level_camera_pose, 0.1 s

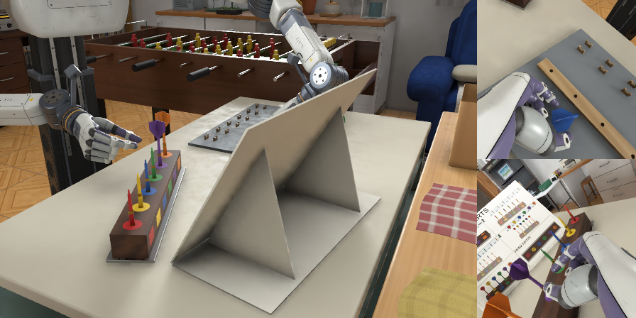R -223 342 887, 96 27 -3, -3 0 -100, 7, tips 15 31 124, 15 63 126, 7 43 74, -10 40 66, -22 39 59. L 95 417 1145, -14 71 69, 78 -35 52, 26, tips 15 -18 124, 15 -75 125, 6 -44 74, -10 -40 66, -21 -39 59. Base. Camera 448, 0 40 92, 100 0 0
R444586472596527497497500400007t500500500i500500500m500500500r500500500l500500500 L524604536486571569578465552026t500500500i500500500m500500500r500500500l500500500 B500500500

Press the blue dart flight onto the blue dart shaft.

R444586472596527497497500400008 L524605537486571569578464552020t500496500i500505500m500500499l499500500
